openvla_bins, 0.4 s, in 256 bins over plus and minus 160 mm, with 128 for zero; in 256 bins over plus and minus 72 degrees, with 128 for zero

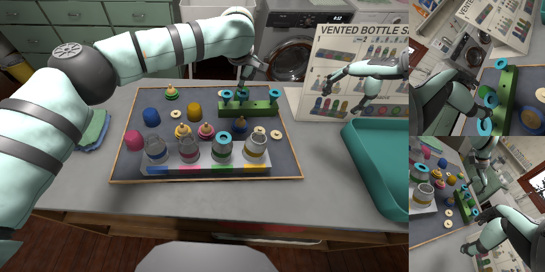R 308 -81 396, 1 59 81, -52 -69 51, 56, tips 13 5 104, 17 74 105, 3 74 106. L 127 -166 542, 1 59 81, -56 68 -49, 55, tips 12 -6 105, 18 -73 105, 3 -73 106. Base. Head 3 45. Camera 491, -1 -59 -81

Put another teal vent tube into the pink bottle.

128 128 128 128 128 128 178 128 128 128 128 128 128 128 128 128 129 143 149 128 129 128 175 128 128 128 128 128 128 128 128 128 128 128 128 128 128
